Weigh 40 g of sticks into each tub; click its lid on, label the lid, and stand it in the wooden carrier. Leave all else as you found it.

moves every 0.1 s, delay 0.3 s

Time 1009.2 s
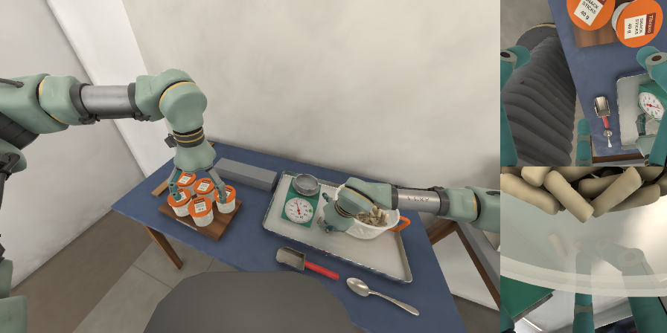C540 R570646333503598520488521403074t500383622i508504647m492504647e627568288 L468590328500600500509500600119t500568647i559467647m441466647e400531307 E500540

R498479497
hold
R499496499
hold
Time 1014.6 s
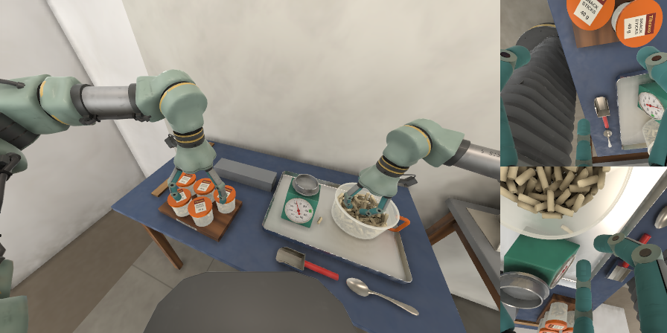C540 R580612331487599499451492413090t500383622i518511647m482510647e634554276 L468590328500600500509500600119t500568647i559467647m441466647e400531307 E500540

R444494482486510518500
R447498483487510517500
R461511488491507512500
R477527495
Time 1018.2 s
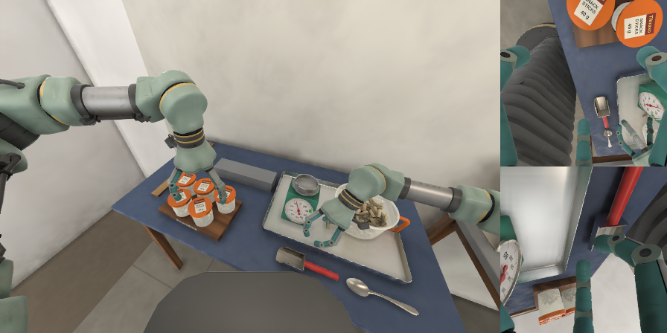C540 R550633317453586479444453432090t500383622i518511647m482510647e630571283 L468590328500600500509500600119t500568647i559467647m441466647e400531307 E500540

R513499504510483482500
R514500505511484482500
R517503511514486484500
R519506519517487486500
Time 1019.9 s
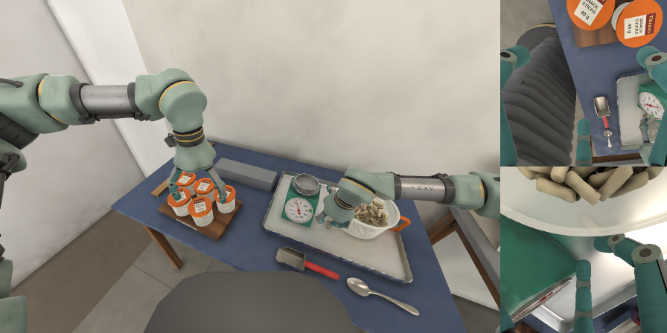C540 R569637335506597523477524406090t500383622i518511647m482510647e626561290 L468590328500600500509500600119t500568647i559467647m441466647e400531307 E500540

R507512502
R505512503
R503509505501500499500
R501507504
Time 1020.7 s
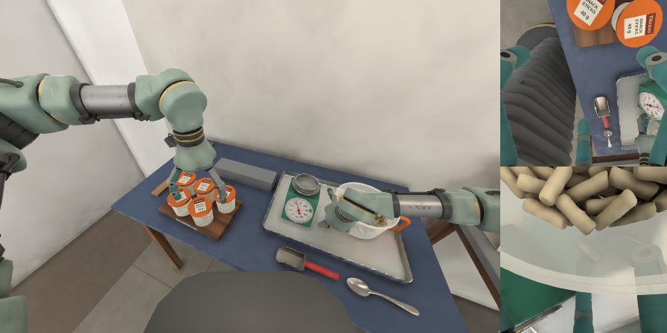C540 R573646337511593536484538409090t500383622i518511647m482510647e627566288 L468590328500600500509500600119t500568647i559467647m441466647e400531307 E500540

Ri492495500m508495500
Ri492495501m508495501
Ri491495500m509495500
Ri493496499m507496499
hold
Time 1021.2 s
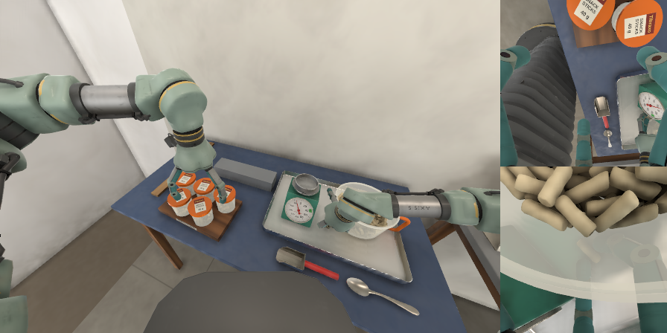C540 R573646337511593536484538409086t500383622i516509647m485509647e627566288 L468590328500600500509500600119t500568647i559467647m441466647e400531307 E500540

hold
hold
Rm501500500
hold
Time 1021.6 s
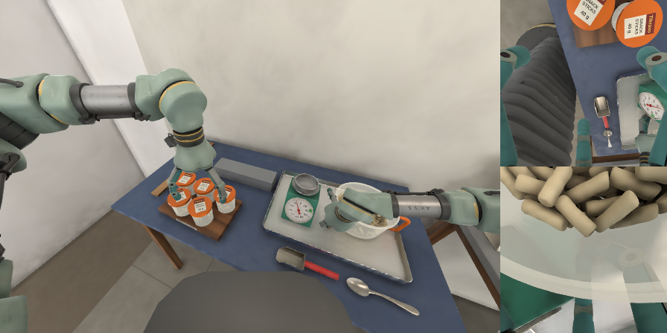C540 R573646337511593536484538409074t500383622i508505647m492504647e627566288 L468590328500600500509500600119t500568647i559467647m441466647e400531307 E500540

hold
hold
R500500499
R500501499
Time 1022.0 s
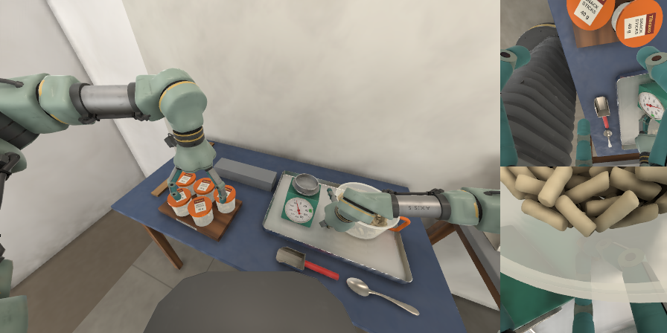C540 R573646337511593536484538409074t500383622i508504647m492504647e627566288 L468590328500600500509500600119t500568647i559467647m441466647e400531307 E500540

hold
hold
R499496498
R498492498
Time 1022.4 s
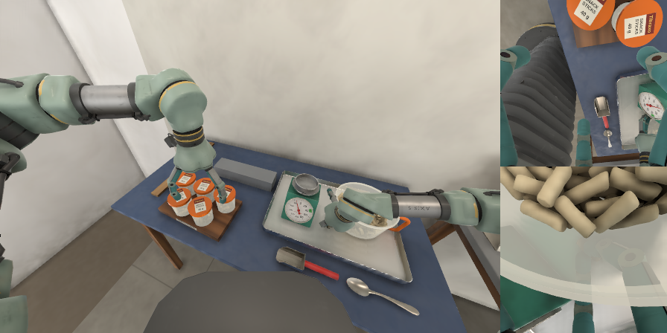C540 R574646337511593536484538409074t500383622i508504647m492504647e627566288 L468590328500600500509500600119t500568647i559467647m441466647e400531307 E500540

R498487497i499500500
R497484496
R495478494
R493475492
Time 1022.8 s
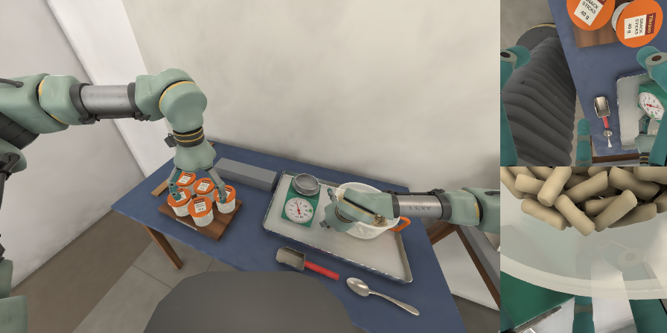C540 R573645337511593536484538409074t500383622i508504647m492504647e627566288 L468590328500600500509500600119t500568647i559467647m441466647e400531307 E500540

R494479494
hold
hold
hold
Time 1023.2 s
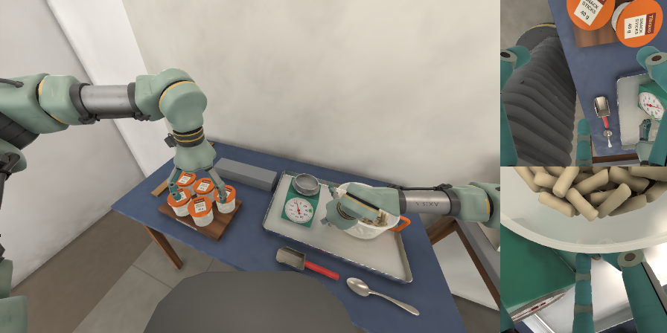C540 R572638335511592536484538409074t500383622i508504647m492504647e627563288 L468590328500600500509500600119t500568647i559467647m441466647e400531307 E500540

hold
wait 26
R498482498e500488500 Le501500501
R497466497e501479499
R498453496
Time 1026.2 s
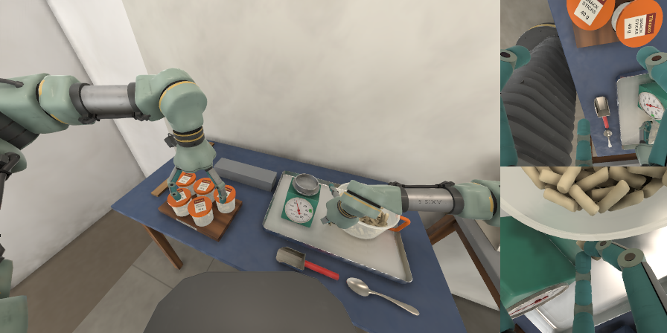C540 R571637335511593536484538409074t500383622i508504647m492504647e627562288 L468590328500600500509500600119t500568647i559467647m441466647e400531307 E500540

R500452496
R510455500498498501500
R522460504496496501500
R536472510493493502500
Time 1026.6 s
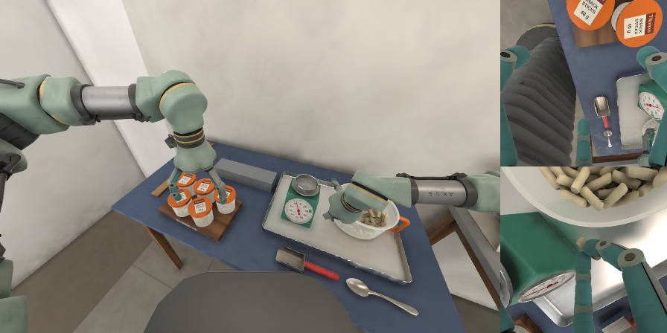C540 R571627334511592536484538409074t500383622i508504647m492504647e628557287 L468591328500600500509500600119t500568647i559467647m441466647e400531307 E500540

R544484512491492502500
R550493515491491503500
R551497515491491503500
R550502515491490502500
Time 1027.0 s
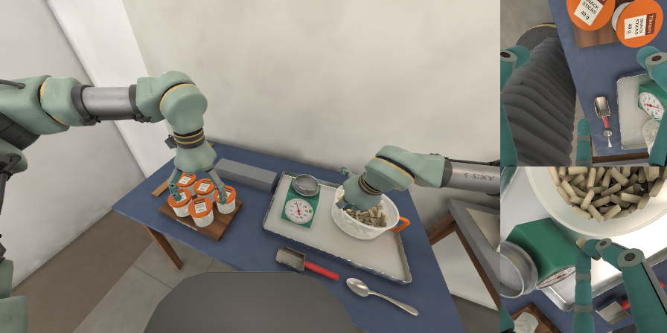C540 R579615336508594532488533406074t500383622i508504647m492504647e632551280 L468591328500600500509500600119t500568647i559467647m441466647e400531307 E500540

R546508514491490502500
R535519511493493501500
R523528506
R510535502
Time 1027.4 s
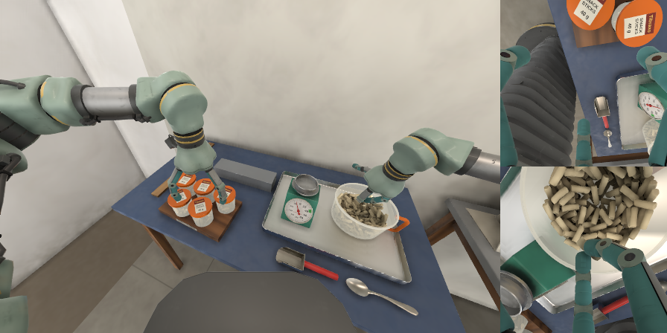C540 R596615341501598522498522402074t500383622i508504647m492504647e636552272 L467591328500600500509500600119t500568647i559467647m441466647e400531307 E500540

R503535500e498509505
R500525499
hold
hold
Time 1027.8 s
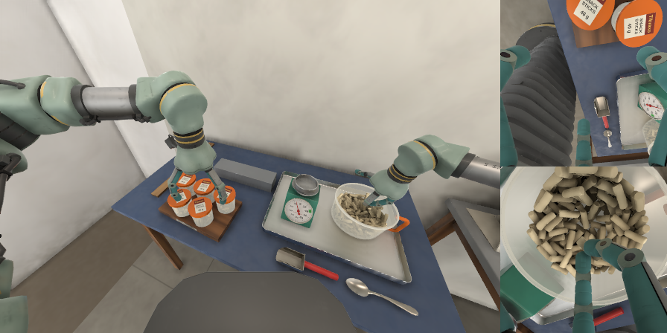C540 R604625343500599516502516401074t500383622i508504647m492504647e637555271 L467591328500600500509500600119t500568647i559467647m441466647e400531307 E500540

hold
hold
hold
hold
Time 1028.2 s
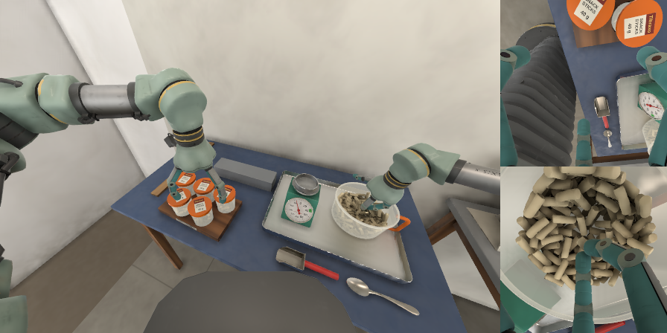C540 R604629343500599517502517401074t500383622i508504647m492504647e636555272 L467590328500600500509500600119t500568647i559467647m441466647e400531307 E500540

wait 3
Ri508505500m492505500
hold
Ri508505499m487508503
Ri508505499m481511506
Ri510506500m481511505
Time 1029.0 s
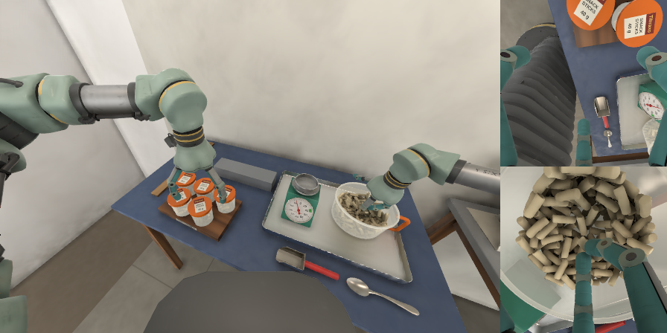C540 R604629343500599517502517401078t500383622i510506647m490506647e636555272 L467590328500600500509500600119t500568647i559467647m441466647e400531307 E500540

Ri511507500m480512503
Ri509505501m480512501
Rm480512500
Rm479512498
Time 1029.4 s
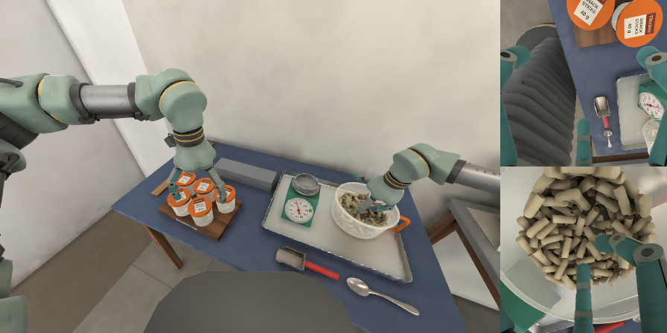C540 R604629343500599517502517401101t500383622i521512646m471517652e636555272 L467590328500600500509500600119t500568647i559467647m441466647e400531307 E500540

Rm479512496
Rm480512494
Rm485509495
hold
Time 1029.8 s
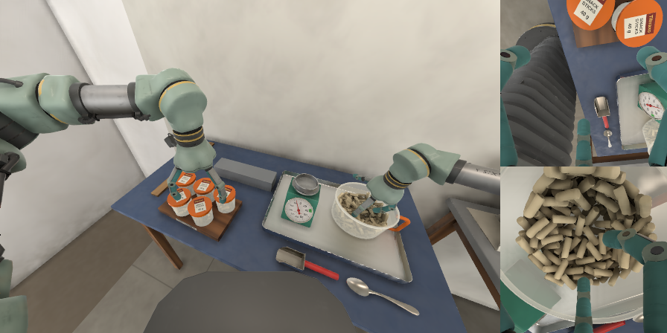C540 R604629343500599517502517401124t500383622i527516647m447531652e636555272 L467590328500600500509500600119t500568647i559467647m441466647e400531307 E500540

hold
R496498497
R493498495
R489498493
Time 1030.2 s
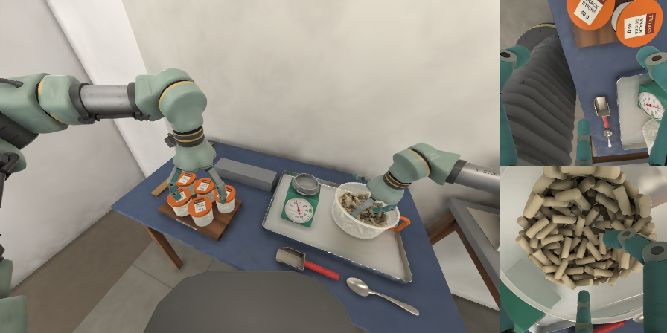C540 R604629343500599517502517401137t500383622i527516647m430541647e636555272 L467590328500600500509500600119t500568647i559467647m441466647e400531307 E500540

R488498492
R487499491m497501499
R486499491m492504497
R486499491m487507494
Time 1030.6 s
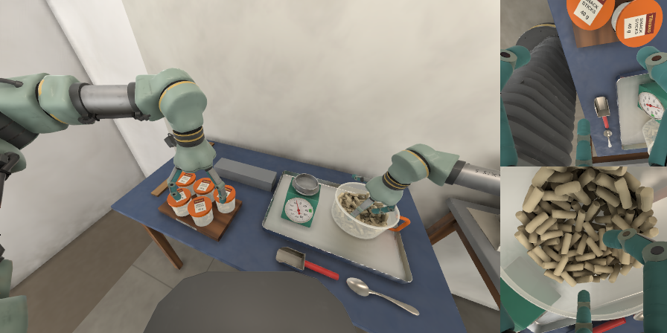C540 R602629342500599517502517401136t500383622i527516647m432540648e636555272 L467590328500600500509500600119t500568647i559467647m441466647e400531307 E500540

R486499491m483510491
R487499492
R489499493m485509491
hold
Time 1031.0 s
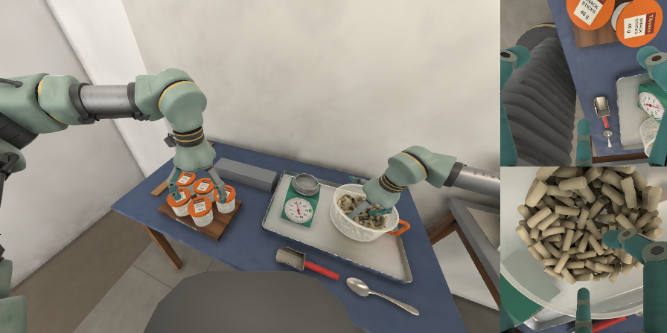C540 R598629340500599517502517401135t500383622i528516647m433539649e636555272 L467590328500600500509500600119t500568647i559467647m441466647e400531307 E500540

R496498497m495504496
R501493500
R504485502
R506470503m496502497
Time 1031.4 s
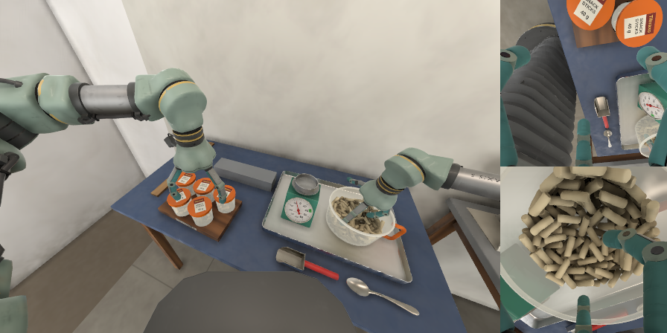C540 R595629338500598517502517402142t500383622i528516647m424544644e636556272 L467590328500600500509500600119t500568647i559467647m441466647e400531307 E500540

R505457502m498501498
R503446501
R500444499
R499458499
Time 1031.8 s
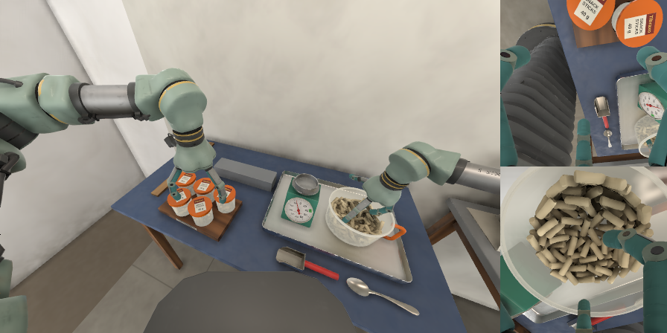C540 R597624339500599517502517401142t500383622i528516647m419547641e636554272 L467590328500600500509500600119t500568647i559467647m441466647e400530307 E500540

R499477499
Rt500503502
Rt500504503
Rt500504503
